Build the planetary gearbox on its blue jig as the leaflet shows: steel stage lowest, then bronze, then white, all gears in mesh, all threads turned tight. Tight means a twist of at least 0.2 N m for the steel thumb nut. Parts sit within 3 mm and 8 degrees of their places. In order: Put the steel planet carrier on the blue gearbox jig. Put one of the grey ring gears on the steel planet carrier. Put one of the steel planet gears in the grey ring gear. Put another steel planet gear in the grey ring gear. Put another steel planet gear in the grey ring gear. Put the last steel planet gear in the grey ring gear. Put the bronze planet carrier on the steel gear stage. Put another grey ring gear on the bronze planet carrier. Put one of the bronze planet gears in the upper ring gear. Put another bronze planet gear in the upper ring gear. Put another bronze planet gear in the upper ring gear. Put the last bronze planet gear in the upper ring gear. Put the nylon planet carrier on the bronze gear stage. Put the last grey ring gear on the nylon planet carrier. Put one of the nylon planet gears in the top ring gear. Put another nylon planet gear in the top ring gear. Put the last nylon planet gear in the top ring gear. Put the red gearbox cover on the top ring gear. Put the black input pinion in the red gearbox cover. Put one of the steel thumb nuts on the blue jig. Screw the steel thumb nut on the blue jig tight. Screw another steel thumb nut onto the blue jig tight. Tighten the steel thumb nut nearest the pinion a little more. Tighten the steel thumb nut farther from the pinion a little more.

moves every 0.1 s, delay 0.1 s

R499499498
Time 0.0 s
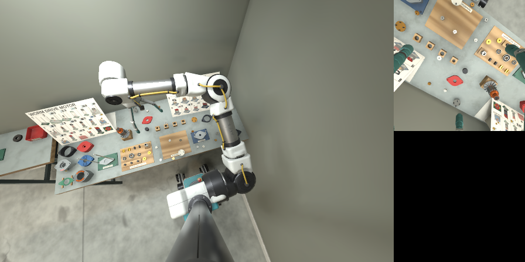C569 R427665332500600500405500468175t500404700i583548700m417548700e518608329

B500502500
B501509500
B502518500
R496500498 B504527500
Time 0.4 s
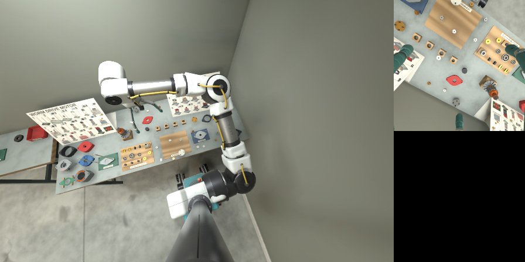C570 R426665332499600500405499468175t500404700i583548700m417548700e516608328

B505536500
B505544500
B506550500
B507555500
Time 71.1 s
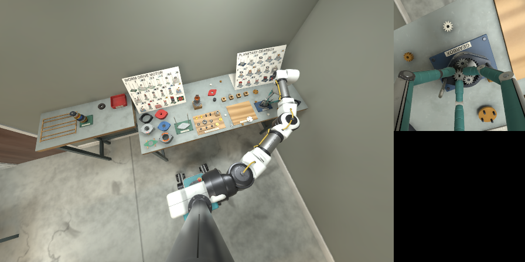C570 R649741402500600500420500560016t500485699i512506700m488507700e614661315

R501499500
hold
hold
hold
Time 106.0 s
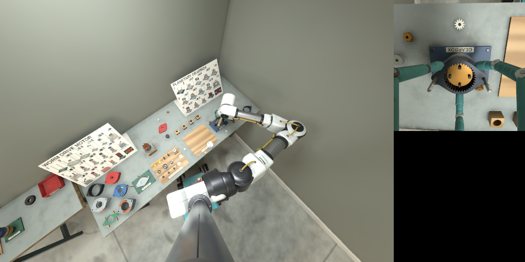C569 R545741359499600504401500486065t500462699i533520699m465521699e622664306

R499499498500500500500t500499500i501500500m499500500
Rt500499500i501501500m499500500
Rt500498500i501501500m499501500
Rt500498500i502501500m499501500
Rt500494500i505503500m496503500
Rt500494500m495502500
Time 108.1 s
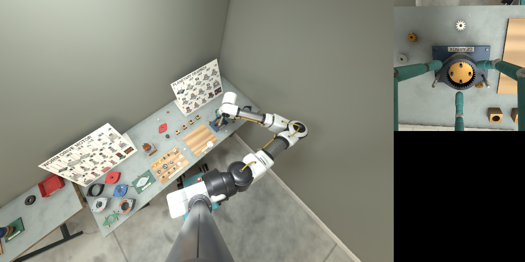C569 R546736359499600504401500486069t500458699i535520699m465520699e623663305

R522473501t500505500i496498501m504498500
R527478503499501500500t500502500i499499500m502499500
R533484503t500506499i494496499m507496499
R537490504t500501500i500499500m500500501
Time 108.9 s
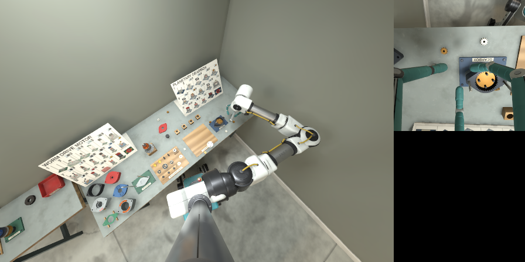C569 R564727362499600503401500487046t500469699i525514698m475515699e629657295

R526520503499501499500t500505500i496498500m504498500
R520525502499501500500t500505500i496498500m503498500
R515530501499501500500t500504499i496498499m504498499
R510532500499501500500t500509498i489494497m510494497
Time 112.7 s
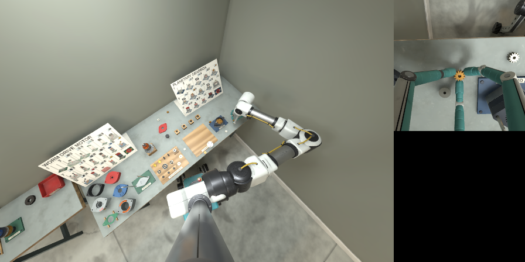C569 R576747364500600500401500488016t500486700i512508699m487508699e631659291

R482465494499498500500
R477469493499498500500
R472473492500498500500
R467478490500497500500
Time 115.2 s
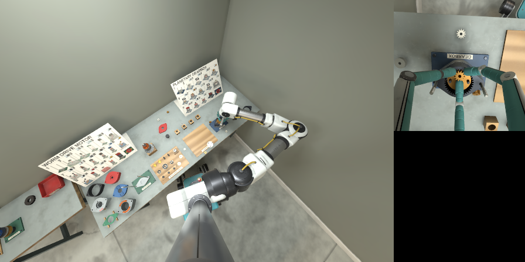C569 R548738356501600499402501480016t500486699i512508699m487507699e623663305

Rt500498500i501501500m499501500
Rt500498500i502501500m499501500
Rt500497500i503502500m498501499
Rt500495500i504502500
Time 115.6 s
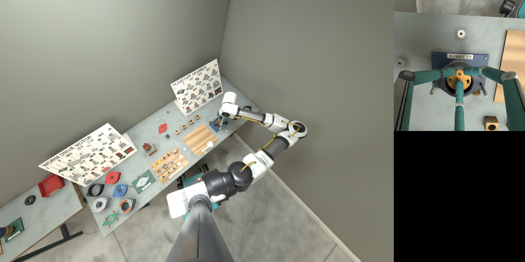C569 R548738356501600499402501480018t500485699i513508699m486509700e623663305

Ri505502501m498501500
Rt500496501i504502501
Rt500497501
hold
Ri503502501
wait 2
R498492499
R496484501
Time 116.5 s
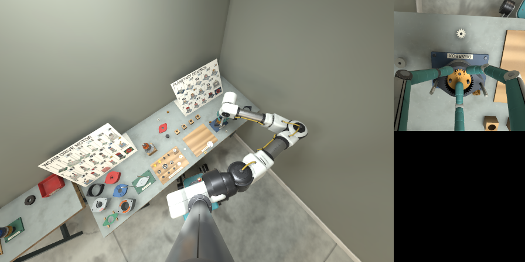C569 R548738357501600499402501480026t500481699i517510699m483510699e623663306

R490478504i500500501
R485479506500501500500t500501500i498499500
R481484509497506498500
R480491510495512495500i498499499
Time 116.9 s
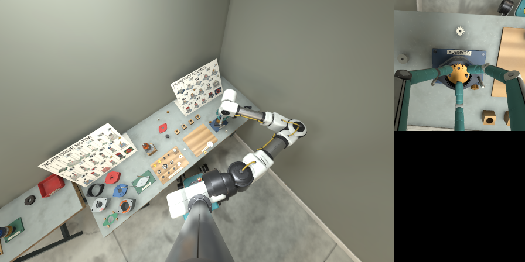C569 R545733358501600499402501480028t500479700i518511700m483510699e621663308

R479497511493517492500
R479501510492520491500i500499500
R479503510492521490500m499500500e465506533
R480504509493521489500i502502501
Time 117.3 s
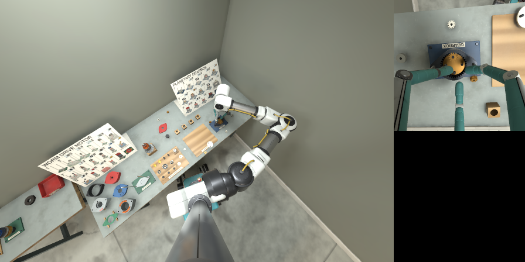C569 R540731361507599492400506495025t500480700i516509699m483510699e612665318

R480505510494521489500
R480506509494521488500i500501500e464501527
R481507509494521488500e463495526
R481508509494521487500t500499500e462490525
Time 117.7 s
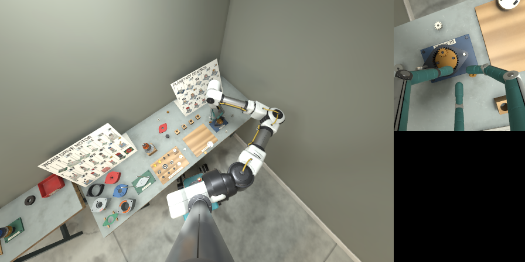C570 R534733363515597481403518517027t500480700i517510700m483510700e601667327

R482509508495520487500e461488524
R482510508496520486500e461487522
R483511508497519486500e459488521
R483512508497519485500e458488519
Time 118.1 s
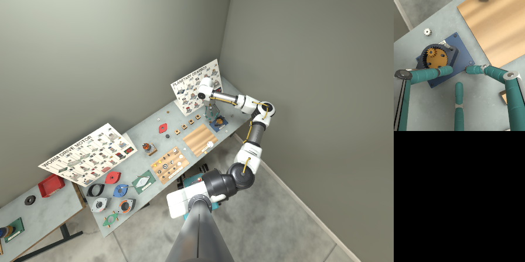C570 R529736366523593470413534537028t500479700i517510700m482510700e588663335

R484513506497519485500e456489518
R486515505498519484500i501500500m499501500e456491516
R489517503498519484500e458493513
R493518500499517484500e460495511
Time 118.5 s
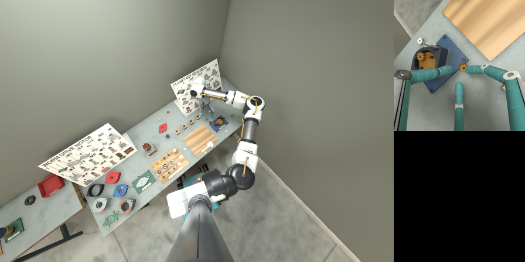C570 R525740367531587461430549552028t500479700i517510700m482510700e575659341

R497518497499514487500e469497508
R500516496500510490500e478499505
R501511496e489499502
hold
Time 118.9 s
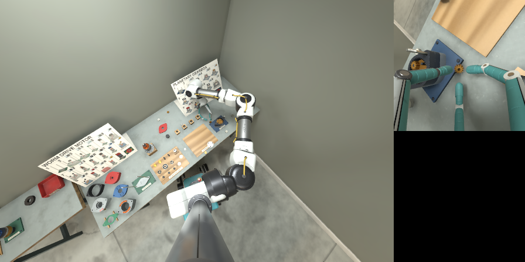C570 R524746367537580454447559561029t500479700i518510700m482511700e565658344

hold
R500500498
hold
hold
hold
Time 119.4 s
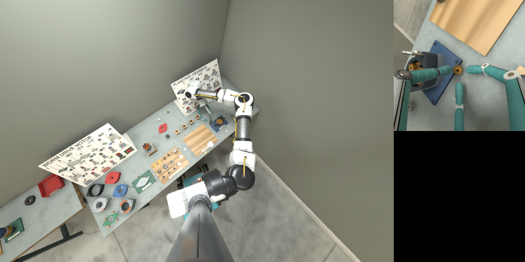C570 R525748366538580453450560562029t500479700i518510700m482511700e563657344

R503503495
R506508491
R508511489499499500500
R507511490
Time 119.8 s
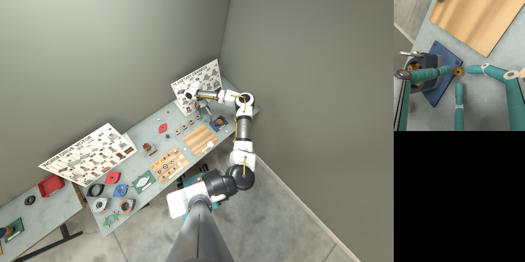C570 R526749365538580453450560562029t500479700i518510700m482511700e564658344

R504507493
hold
hold
Rt500504500i497499500m502500500
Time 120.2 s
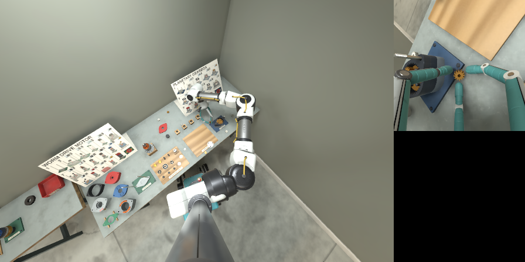C570 R527752364538579453449561561028t500479700i518510699m482510699e566659344

Rt500506499i495498500m504499500
Rt500506499m504499500
Rt500505500i496498500m504499501
Rt500504500i496498500m504499500
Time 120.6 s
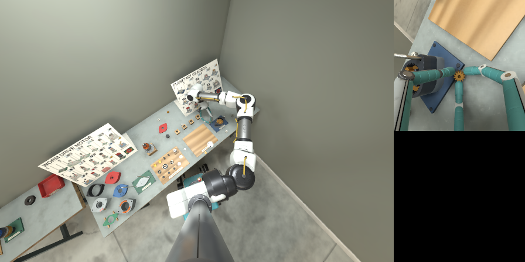C570 R527752363538579453449561561018t500485699i513508699m485508699e566659344

Rt500499500i499500500m500501500
Rt500503498i494497498m505498498
hold
Rt500505499
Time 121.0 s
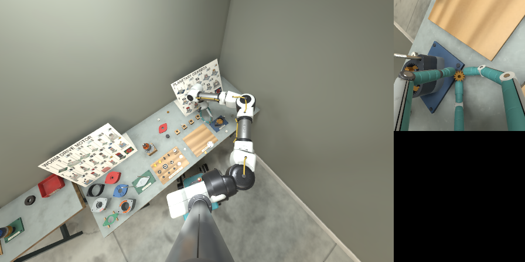C570 R527752363538579453449561561016t500486699i512507700m486508699e566659344

Rm504497499
Ri495496498
hold
hold
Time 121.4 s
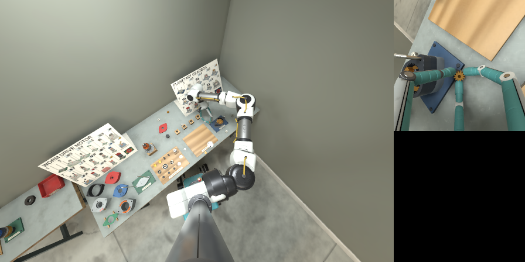C570 R527752363538579453449561561016t500486699i512507699m487507699e566659344

R499493501502500500500
R498487502503501502500
R499477503508501506500
R502471502512501510500
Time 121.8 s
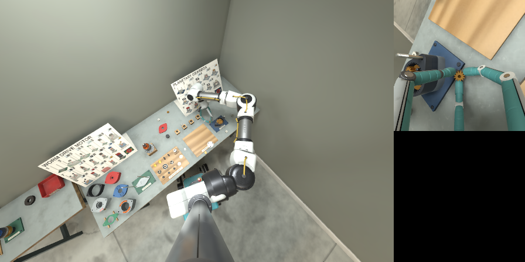C570 R527750364537581454449559563016t500486699i512507699m487507699e567658344

R508467500516501513500
R512466498518501515500
R517468496518501515500
R521471494518501516500
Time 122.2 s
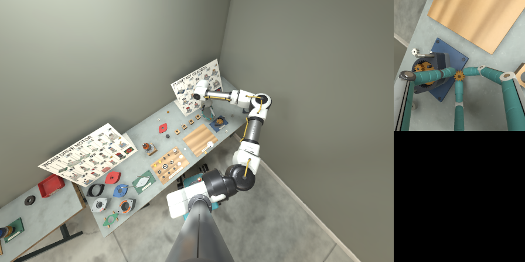C570 R529741366525592469443540572016t500486699i512507699m487507699e582652339

R524473492518501515500e569492457
R526476490517501515500e566495453
R527480489516501514500i496495498e562501450
R527486489513501512500
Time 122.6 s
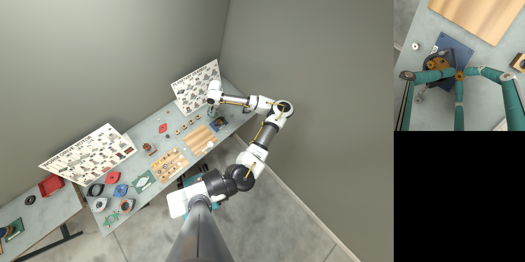C570 R535734365509599488439515578016t500486699i512507699m487507699e603649327

R523496491509500508500
R517506493
R509513496
R504515497
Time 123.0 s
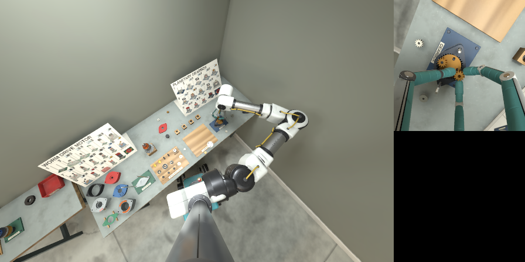C569 R541733363500600498438502579016t500486699i512507699m487507699e616650314

R501511498
hold
hold
hold
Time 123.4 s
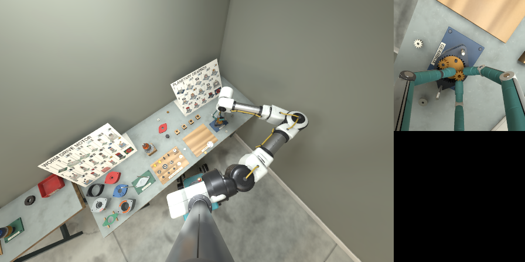C569 R542736363500600498438502579016t500486699i512507699m487507699e617652313

hold
R500500499500502499500
R499502500500504499500m503497499
R499503500
R499503499
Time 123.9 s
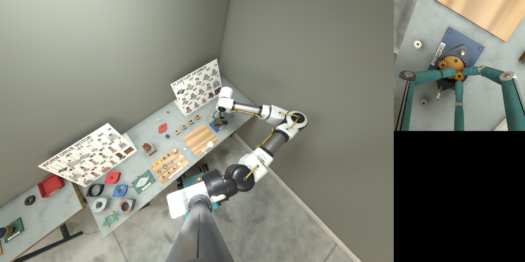C569 R542737363500600497440502580016t500486699i512507699m487507699e617652313

hold
Rt500503499i497497499m502498499
Rt500501500i499499500m501499500
Rt500499500i501500500m499500500
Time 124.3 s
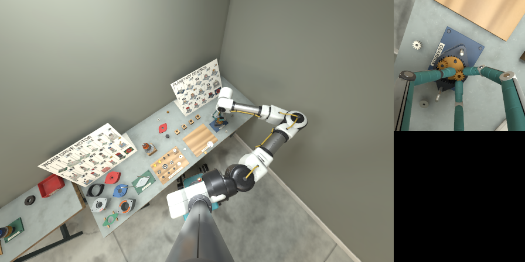C569 R542738363500600498441502581016t500486699i512506699m487507699e617652313

Rt500499500i502501500m498501500
Rt500499499i502501500m498502500
Rt500498499i503502500m497502500
Rt500497500i504502501m496503501
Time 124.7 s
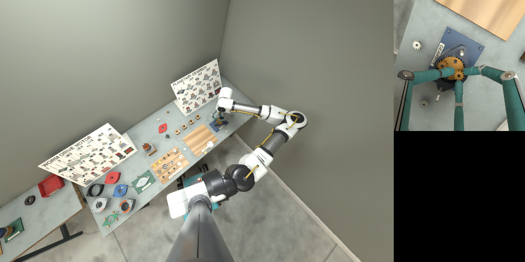C569 R542738363500600497441502581018t500484699i513507699m486507699e617652313

Rm496503501
Ri504503501m496503501
Ri505503501m495503501
hold
Rm496502501
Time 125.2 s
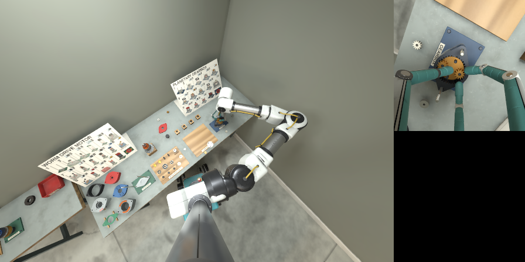C569 R542738363500600498441502581024t500481700i516509699m483509699e617652313

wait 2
R497492499
R493483498i502501501m497501502
R485477497m499500501
R477477495i499500500m503499500
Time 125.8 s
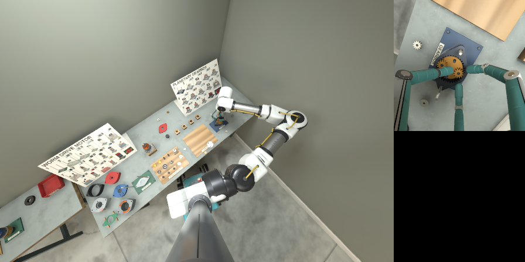C570 R541735363500600498441502581030t500481700i519510700m479511700e616652313

R466482493500499500500
R458487493501498500500m503499499e478489521
R449493491501496500500i499499500
R443499489501496501500t500499500i499500500
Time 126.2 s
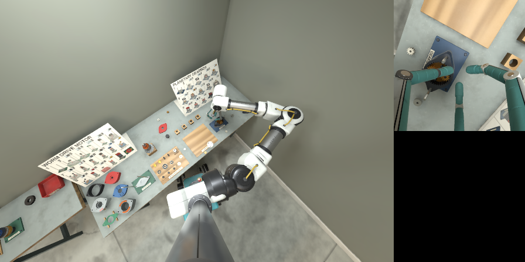C570 R530730362500600498440502580027t500481700i518510700m483510700e612650318

R438504488501495501500
R435507489501495501500
R435507491501495501500e453498531
R436508493501496501500
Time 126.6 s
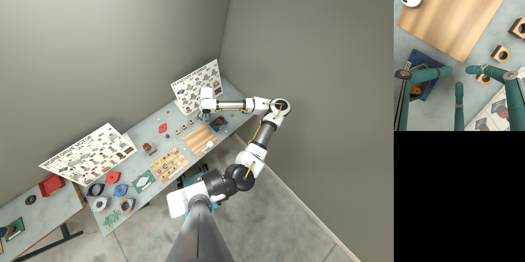C570 R511732359500600499436501577027t500480700i517510700m483510699e599648329

R438507497501496501500
R441508501501496501500
R442508505501495501500
R444508509501496501500i501500500m499501500
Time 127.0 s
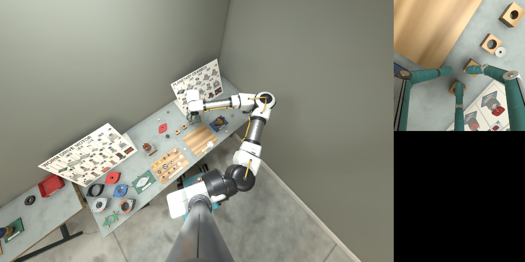C570 R492734358500600500433500574027t500480700i517510700m483510699e583647338

R444508513501496501500e448505516
R444508517502496501500e449504513
R444507522502495501500
R444507526502495501500
